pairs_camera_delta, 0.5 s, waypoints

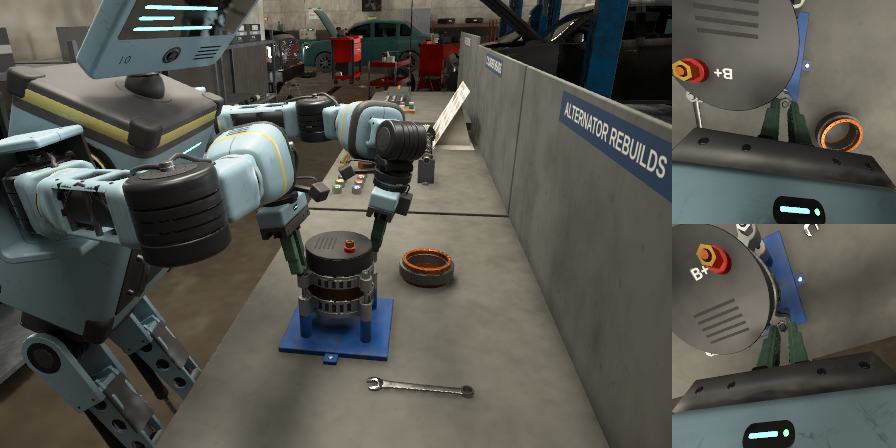R -68 73 869, 22 93 31, -29 36 -89, 12. L 78 37 950, -18 89 43, 28 -37 88, 12. Base. Camera 1397, -2 -92 -38

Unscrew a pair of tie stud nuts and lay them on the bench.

R: position x=+1 y=+3 z=-8 rotation rx=-1.5 ry=-52.2 rz=-21.2 grip=-12 | L: position x=-1 y=-3 z=+8 rotation rx=-1.3 ry=-52.3 rz=-21.6 grip=-12 | base forward=+0 left=+0 turn_left=+0.0
